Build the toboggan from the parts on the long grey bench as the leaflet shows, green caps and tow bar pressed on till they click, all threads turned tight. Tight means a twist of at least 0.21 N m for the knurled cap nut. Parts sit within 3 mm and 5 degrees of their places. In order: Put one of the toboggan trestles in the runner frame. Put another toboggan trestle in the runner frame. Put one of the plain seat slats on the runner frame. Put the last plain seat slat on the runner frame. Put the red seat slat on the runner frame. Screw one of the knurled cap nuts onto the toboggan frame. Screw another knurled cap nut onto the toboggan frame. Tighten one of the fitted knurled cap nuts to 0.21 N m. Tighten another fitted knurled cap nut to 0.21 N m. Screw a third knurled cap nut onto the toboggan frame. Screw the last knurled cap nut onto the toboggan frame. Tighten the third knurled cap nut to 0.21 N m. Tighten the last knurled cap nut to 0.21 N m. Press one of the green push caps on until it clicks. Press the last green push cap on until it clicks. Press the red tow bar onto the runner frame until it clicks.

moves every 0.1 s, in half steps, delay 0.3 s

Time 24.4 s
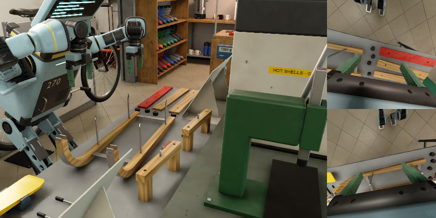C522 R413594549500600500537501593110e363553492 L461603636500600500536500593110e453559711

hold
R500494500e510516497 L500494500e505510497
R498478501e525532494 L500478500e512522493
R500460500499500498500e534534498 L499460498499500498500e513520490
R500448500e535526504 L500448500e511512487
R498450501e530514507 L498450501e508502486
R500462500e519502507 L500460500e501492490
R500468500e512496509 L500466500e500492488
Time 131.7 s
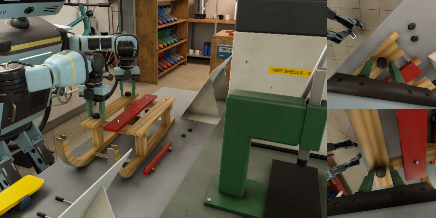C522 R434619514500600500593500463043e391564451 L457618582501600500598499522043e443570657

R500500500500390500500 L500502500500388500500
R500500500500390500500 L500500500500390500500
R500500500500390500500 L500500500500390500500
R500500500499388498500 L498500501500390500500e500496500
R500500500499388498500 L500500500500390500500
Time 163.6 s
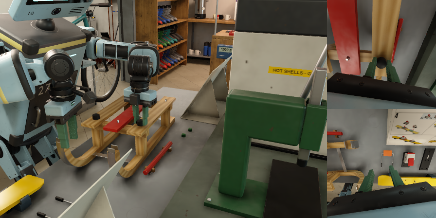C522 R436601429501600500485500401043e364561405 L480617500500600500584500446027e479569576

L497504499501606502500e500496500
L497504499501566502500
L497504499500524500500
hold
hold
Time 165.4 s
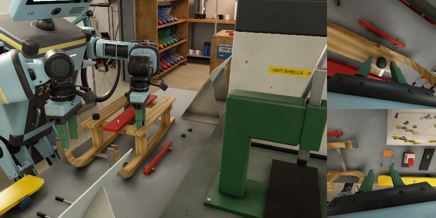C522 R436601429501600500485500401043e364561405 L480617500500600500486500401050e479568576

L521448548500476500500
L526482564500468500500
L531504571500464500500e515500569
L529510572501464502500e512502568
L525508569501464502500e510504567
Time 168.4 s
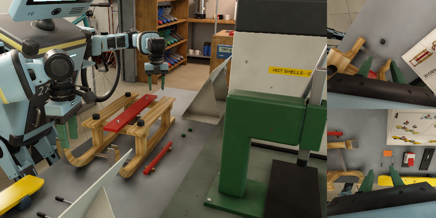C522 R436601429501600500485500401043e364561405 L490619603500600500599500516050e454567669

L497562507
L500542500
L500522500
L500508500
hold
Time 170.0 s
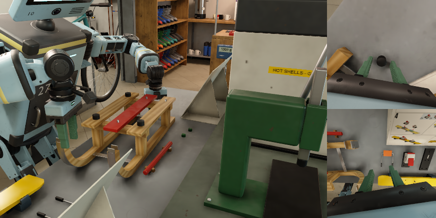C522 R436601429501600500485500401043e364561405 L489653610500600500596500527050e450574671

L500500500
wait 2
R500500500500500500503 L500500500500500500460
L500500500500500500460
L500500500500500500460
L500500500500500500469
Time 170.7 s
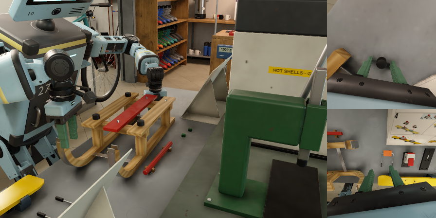C522 R436601429501600500485500401043e364561405 L488654610500600500596500527050e450574671

hold
hold
R505500504500496500500 L500488500
R515502509500490500500 L500468500
R528504518500482500500 L502442499
R538506526500474500500 L504416500
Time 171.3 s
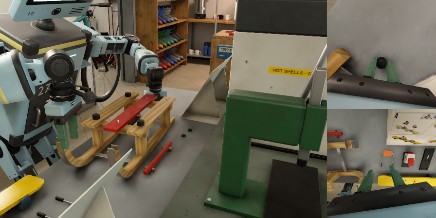C522 R436601429501600500485500401046e364561405 L488654610500600500596500527027e450574671

R544506532500468500500 L520410494500492500500e503476501
R547506537500464500500 L546424487500478500500
R548508538499464498500 L567444479501468502500
R547508541499464498500 L574458474499464503500
R544508543500464500500 L571464469500464500500
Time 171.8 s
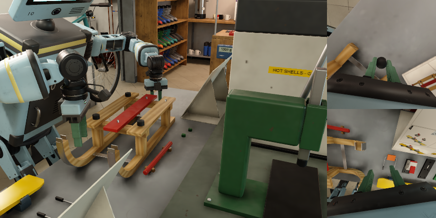C522 R442602434500600500501500400046e373561407 L489640610501600500596499528027e448570673

R541506545500464500500 L562466468500462500500
R538506545500464500500 L552466467502462499500
R539506546499464498500e547494525 L544466465501462497500
R536508549499464498500 L536466460499464498500
R534508550500464500500 L526468460500464500500
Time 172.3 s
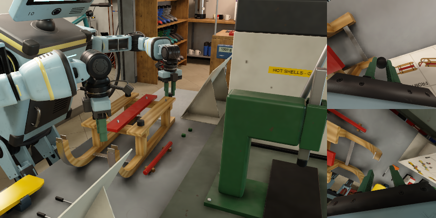C522 R455604445500600500534500406046e388561412 L507626603500600500583501556027e461570662

R533508552500464500500 L518468458500462500500
R532506553500464500500 L512466455500462500500
R529506557500464500500 L501466452500462500500
R526508557500464500500 L491466449500464500500e518482469
R525508558502464499500 L483466447500464500500
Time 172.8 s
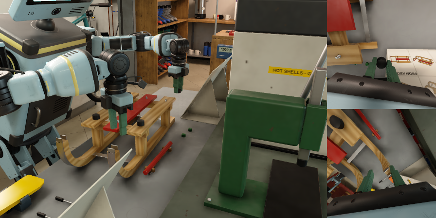C522 R465606458500600500564500423046e400561420 L517617593500600500559500581027e470568651

R523508559502464499500 L473466446500462500500
R522508562499464498500 L464468443500462500500
R520506565499464498500 L457468440500462500500
R518506566500464500500 L458492449498468501500
R516506566500464500500 L470530464498478501500
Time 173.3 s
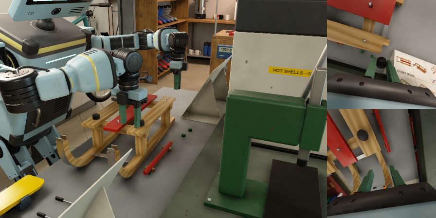C522 R473608475500600500588500452046e412562429 L514607578500600500523500597027e475564642

R514506562500468500500 L483550480498488501500
R513506554502472499500 L493546493
R508504542502478499500 L499530498500498500500e500506500
R504504533500484500500 L499514498
R502502522500488500500
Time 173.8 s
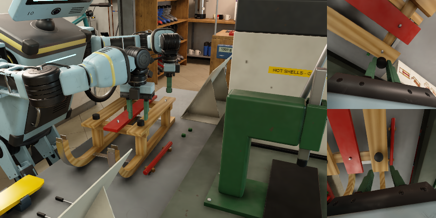C522 R478610492500600500599500484046e421563441 L505609566500600499498501600027e478566637

hold
hold
hold
R500500500
hold
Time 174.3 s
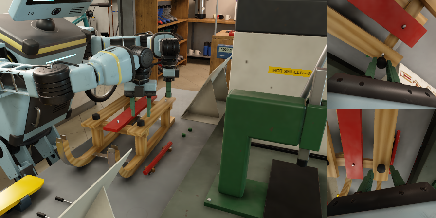C522 R479611500500600500600500498046e425563446 L505613566500600499497501600027e477567637

hold
R500502500 L498500501
R499506498 L494500502
R498510497497500499500 L489502502
R500512496 L489502502
R500510496 L491504501503500501500
R500510496 L493506500
R498510497 L496508500
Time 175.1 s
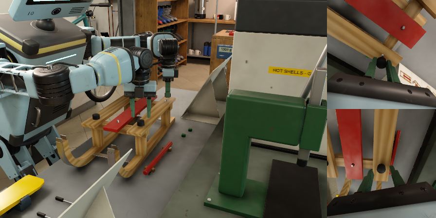C522 R479612499500600500600500498046e424564446 L504613566500600499498501600027e477567638

R499512498 L498510501
R500510500 L498512501
R500510500 L500512500
R499510498 L500510500
R501512497 L500510500
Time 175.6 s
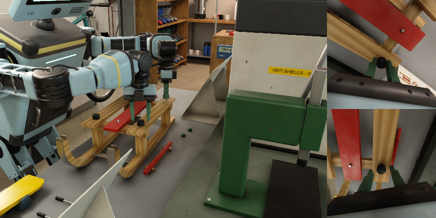C522 R479614498500600499600500498046e424565445 L502615566500600501498499600027e477567638

R500510500 L500508500
R500510500
R500508500 L500502500500500500500
hold
hold
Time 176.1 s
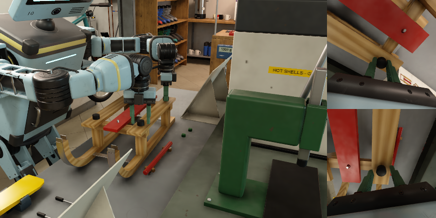C522 R479617498500600499600500498046e424567445 L502618566500600500497500600027e477569638

R500500500
hold
R500500500500520500460 L500502500500524500500
R500500500500554500460 L500502500500564500500
R500500500500578500460e501494502 L500502500500594500500e500496500
R501500502500586500472 L500502500498604501500
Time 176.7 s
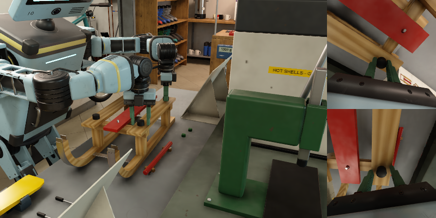C522 R479619498500600499600500496046e424567445 L502618566500600500499500600027e477569638

R501500502500586500500 L500502500498604501500
R501500502500586500500 L500502500500602500500
R501500502500588500500 L500502500500602500500e500498500
R501500502500588500500 L499502498498604501500
R501500502500586500500 L499502498498604501500
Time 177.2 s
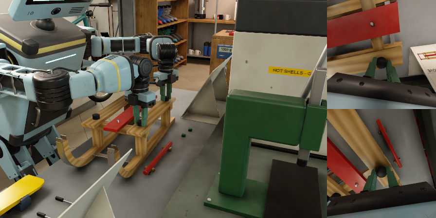C522 R479619498500600499572499431027e424567445 L502618566500600500576500565027e477569638

R501500502500586500500 L499502498500604500500e500498500
R501500502502586499500 L499502498501604502500
R501500502502588499500 L499502498501604502500
R501500502500588500500 L499502498500604500500
R501500502500586500500 L499502498499604503500e499498503
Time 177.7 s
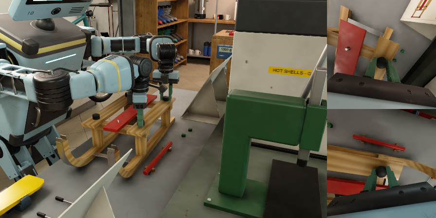C522 R479619498500600498499498400027e424567445 L502618566500600500597500475027e477568638

R501500502502586499500 L497502499501604502500
R501500502502586499500 L497502499500604500500
R503500501502588499500 L497502499500604500500
R503500501502588499500 L497502499501604502500e500496500
R503500501502588499500 L497502499501604502500
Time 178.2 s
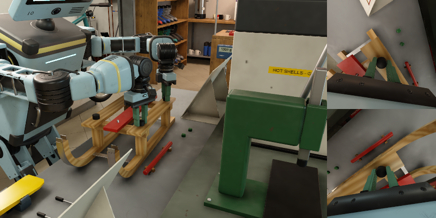C522 R479619498500600498427499432027e424568445 L502618566500600500534500406027e477568638

R503500501501586497500 L497502499500604500500
R503500501501586497500 L497502499500604500500
R503502501501586497500 L498502501501604502500e499498503
R503502501501568497500 L498502501501580502500
R503500501499534498500 L498502501500540500500
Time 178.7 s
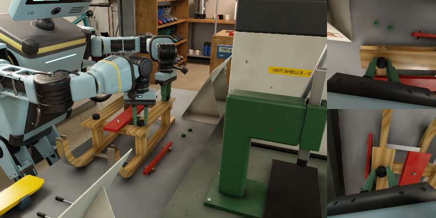C522 R479619498499600499400500507027e424568446 L502618566500600500442500419027e477568638

hold
hold
R500500500500500500500 L500500500500500500500
hold
hold
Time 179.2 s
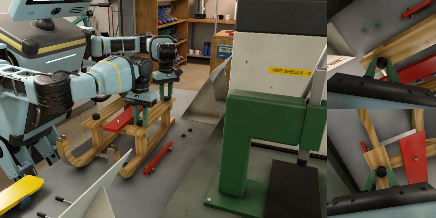C522 R479619498499600498411500545027e424569446 L502618566500600500411500454027e477568638

hold
R501500502501452497516 L498502501501452502516
R503500501501406497500 L498502501501406502500
R502500499500390500500 L498502501500390500500
R500500500498390501500 L500500500500390500500e500496500
R500500500498388501500 L498500501500390500500
R500500500500388500500 L500500500502388499500
R500502500500390500500 L500500500500388500500
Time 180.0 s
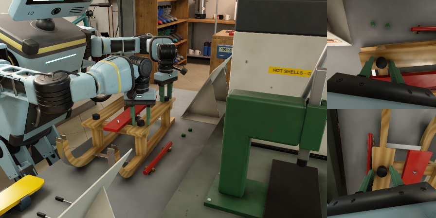C522 R479619498500600499400500492043e424569446 L502618566500600500448500415043e477569638

R500502500500390500500 L500500500500390500500e500498500
R500500500500390500500 L500500500500390500500
R500498500500390500500 L500500500500390500500
R500500500500388500500 L500500500500388500500e500498500
R500500500500388500500 L500500500501388502500
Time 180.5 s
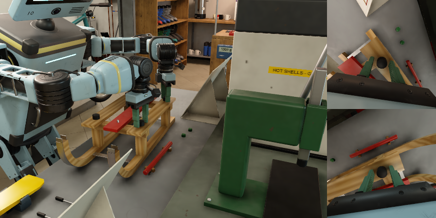C522 R479619498500600499456499410043e424568446 L502618567500600500547500412043e477569638

R500500500500390500500 L500500500501388502500
R500500500500390500500 L499500498500390500500
R500500500500390500500 L500500500502390499500e500496500
R500498500500388500500 L500500500500390500500
R500498500500390500500 L500500500500390500500
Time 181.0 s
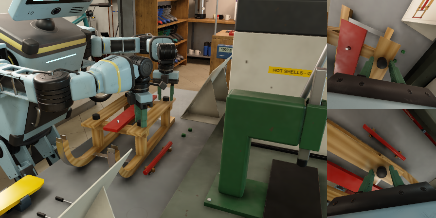C522 R479619498500600499555499417043e424568446 L502618566500600500600500495043e477569638

R500500500500390500500 L498500501500390500500
R500500500500390500500 L500500500500388500500e500496500
R500500500498390501500 L500500500500390500500
R500500500498390501500 L500498500500390500500
R500500500500388500500 L500500500500390500500
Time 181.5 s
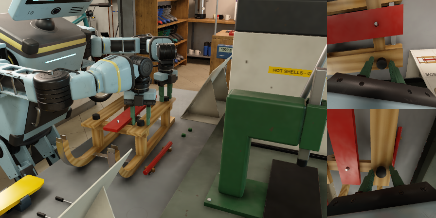C522 R479619499500600499600500505043e424567446 L502618566500600500555500584043e477569638

R500500500500388500500 L500500500500390500500e499498503
R500500500500390500500 L500500500500390500500
R500500500500390500500 L500500500500388500500
R500500500500390500500 L500500500500388500500
R500500500500390500500 L500500500500388500500e500496500
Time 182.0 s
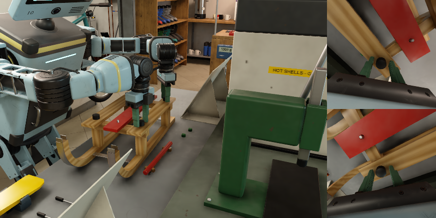C522 R479619498500600499546501589043e424567446 L502618566500600500456500590043e477569638

R500500500500396500500 L500500500500396500500
R500500500500434500500 L500498500500436500500
L500500500500476500500
L500500500
hold
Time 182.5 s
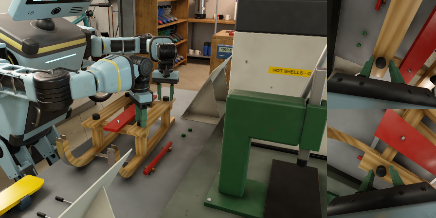C522 R479618499500600499450501586043e424567445 L502618566500600500400500510043e477569638

R500500500500508500460 L500500500500510500460
R500500500500546500460e500492500 L500500500500548500460
R500500500500586500466 L500500500500588500466
R500500500500606500500 L497500499500606500500
R500500500500610500500 L497500499500610500500e502496499
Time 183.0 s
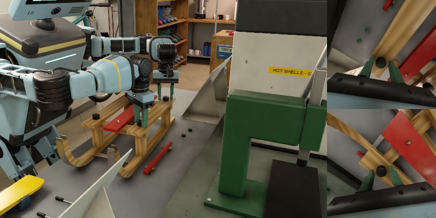C522 R479619499500600499443501582034e424567445 L502618566500600500400500502034e477569638

R500500500500612500500 L497500499500612500500
R498500501500612500500 L497500499500614500500
R499500503500610500500 L497500499500614500500
R499500503500610500500 L497500499500612500500e500494500
R499500503500610500500 L496500500500612500500
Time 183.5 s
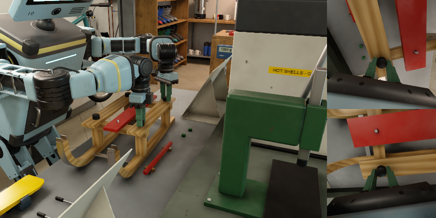C522 R479619498500600499532501595027e424567445 L502618567500600500441500581027e477569638

R500500504500612500500 L496500500500612500500
R502500503500612500500 L497500499501614502500
R502500503502610499500 L497500499501614502500e500496500
R502500503502610499500 L497500499500612500500
R502500503502612499500 L497500499500612500500
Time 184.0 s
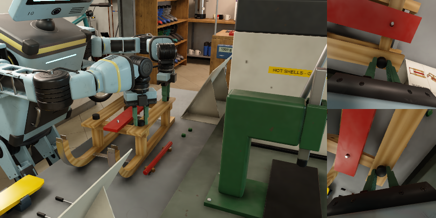C522 R479619498500600498598501521027e424567445 L502618566500600500540500592027e477569638

R504500502502612499500 L497500499501612502500
R505500504501612497500 L497500499501612502500e500496500
R504500502501610497500 L497500499498612501500
R506500501501610497500 L497500499499612503500
R506500501499610498500 L497500499501612502500
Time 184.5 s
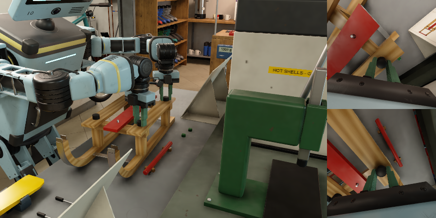C522 R478619498499600499568499427027e424568445 L502618566500600500599500512027e477569638

R506500501501612497500 L498500501500612500500e500496500
R506500501501612497500 L498500501501614502500
R504500500499610498500 L497500499501612502500
R506500498499612498500e500496500 L497500499500612500500e500496500
R506500498499612498500 L497500499501612502500
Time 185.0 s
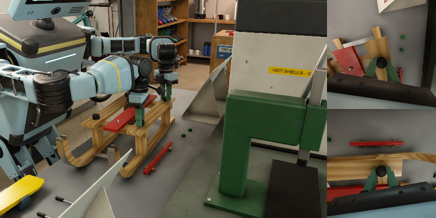C522 R478619499499600499472499404027e424568446 L502618566500600500561500421027e477569638

R503500498499612498500 L497500499501612502500
R503500498499612498500 L499500498500612500500
R503500498499610498500 L499500498500612500500e499496503
R503500498499604498500 L499500498501606502500
R503500498499566498500 L499500498501566502500
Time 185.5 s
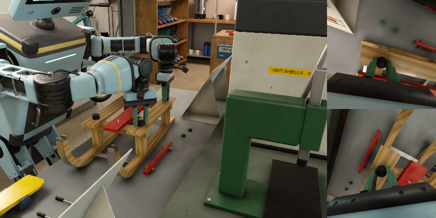C522 R479619499499600499403499476027e424569446 L502618567500600500462500407027e477569638

L499500498500524500500
hold
hold
R501500497499454498516 L499500498500452500517
R501500497499408498500 L499500498500406500500
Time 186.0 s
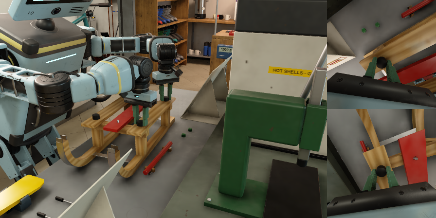C522 R479619499500600499410500544027e424570446 L502618567500600500411500455027e477568638

R502500499499390498500 L499500498500390500500e500496500
R500500500500388500500 L500500500500388500500
R500500500500388500500 L501500502500388500500
R500500500500390500500 L500500500500390500500
R500498500499390498500 L500500500502390499500e502498496
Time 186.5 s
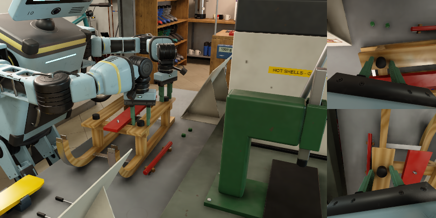C522 R479619498500600499400500492043e424569446 L502618566500600500447500415044e477569638

R500500500499390498500 L500500500502390499500
R499500498498390501500 L500500500500388500500
R500500500498390501500 L500498500500388500500e500498500
R500500500500390500500 L500500500500390500500
R500500500500388500500 L500500500500390500500
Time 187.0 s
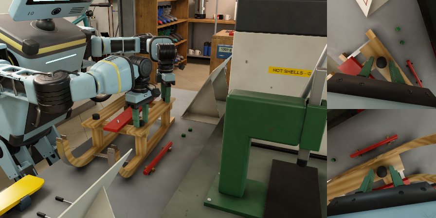C522 R479619498500600499456499410043e424569445 L502618566500600501546500411044e477569638

R500500500500388500500 L500500500500388500500e500498500
R500500500500388500500 L500500500500388500500
R502498499500390500500 L500500500500390500500
R500498500500390500500 L500500500500390500500
R500500500500390500500e500490500 L500500500500388500500e500496500
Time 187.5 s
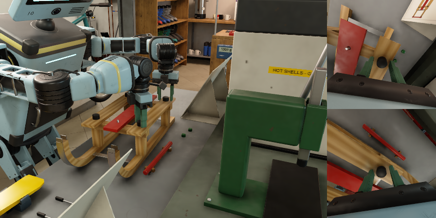C522 R479619498500600499555499417043e424568445 L502618566500600500600500495044e477569638

R499500498500390500500 L499500498500390500500
R499500498498390501500 L500500500500390500500
R500502500498388501500 L500500500500388500500
R501500502500390500500 L500500500500388500500e500498500
R500498500500390500500 L500500500500390500500
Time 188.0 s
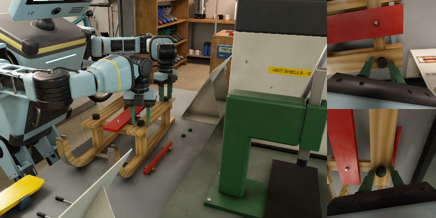C522 R479618498500600499600500504043e424566445 L502618566500600500555500583044e477569638

R499500498500390500500 L500498500500390500500
R500500500500390500500 L500500500500390500500e500498500
R500500500500390500500 L502500499500390500500
R500500500498388501500 L502500499500388500500
R500500500498388501500 L499502498500388500500
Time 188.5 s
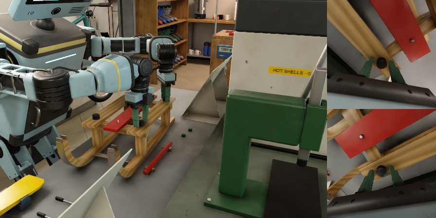C522 R479619498500600499547501588043e424566445 L502618566500600501456499590044e477569638

R500500500500398500500 L500498500500396500500e500496500
R502500499500436500500 L500498500500436500500
R500500500500476500500 L500500500500478500500
R500500500 L500502500500496500500
hold
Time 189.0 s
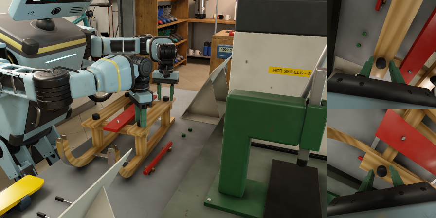C522 R479619498500600499450501587043e424566445 L502618566500600500400499510044e477569638

hold
R500500500500548500460 L500500500500546500460
R500500500500592500460 L500500500500594500460
R500500500500608500467 L500500500500610500461
R501500497500612500500 L500500500500610500500e499494503
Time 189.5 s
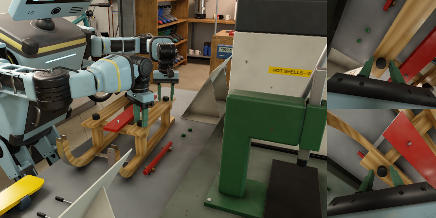C522 R479619498500600499441501581043e424566445 L502618566500600500400500499044e477569638

R501500497500612500500 L500500500500612500500
R501500497500612500500 L502500499500612500500
R501500497500612500500 L502500499498610501500
R502500499500612500500 L502500499498610501500e500496500
R502500499500610500500 L501500497500612500500
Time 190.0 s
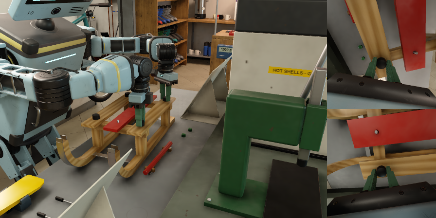C522 R479619498500600499532501595027e424567445 L502618566500600501442499581026e477569638

R502500499500610500500e499494498 L502500496498612501500
R502500499500612500500 L502500496498612501500
R502500499500612500500 L501500494497612499500
R502500499500610500500 L501500494497610499500e500496500
R502500499500610500500 L498500494498610501500
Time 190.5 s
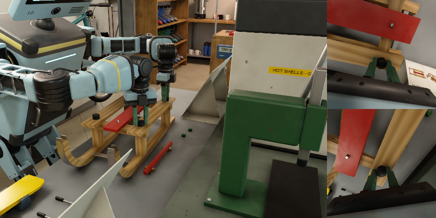C522 R479619498500600499598501521027e424567445 L502618567500600501540499592026e477569638

R502500499499612498500 L498500494498612501500
R502500499499610498500 L498500494498612501500
R502500499499612498500 L498500494498612501500e500496500
R502500499499612498500 L496500493499612503500
R502500499499612498500 L496500493499612503500
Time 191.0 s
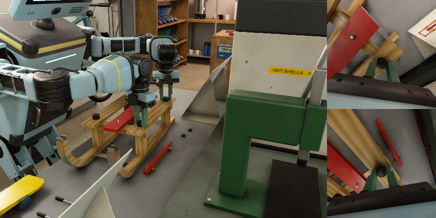C522 R479619498499600499568499426027e424567445 L502618567500600501599499512026e477569638

R502500499499610498500 L496500493499612503500
R502500499499610498500 L494500494499612503500e502496496
R502500499499610498500 L494500494499612503500e502494496
R502500499499610498500 L494500494501612502500e500498500
R502500499499610498500 L493500497501612502500e501500497
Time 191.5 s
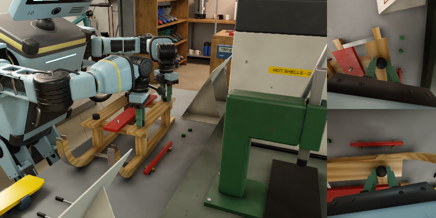C522 R479619498499600499471499404027e424568445 L503618567501600500561500421026e477569638

R501500497499612498500 L493500497501612502500
R501500497499612498500 L493500497501612502500
R501500497499612498500 L494500499501612502500e502498496
R501500497499604498500 L494500499501604502500
R501500497499566498500 L496500500503566501500
